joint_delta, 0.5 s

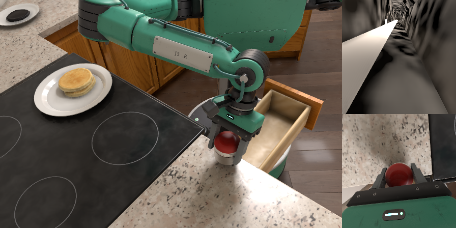R joints 114 26 -108 96 92 -88 107, 636 -131 201, 25 -23 -94, -65 -76 1, 61. L joints 129 34 -114 76 121 -97 37, 647 250 354, 0 0 -100, 0 -100 0, 110. Torso joints 501. Camera 1059 -183 788, -68 -10 -73, -4 99 -10

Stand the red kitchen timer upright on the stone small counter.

R481514489431478520424490 L500501500502500501501500 T501
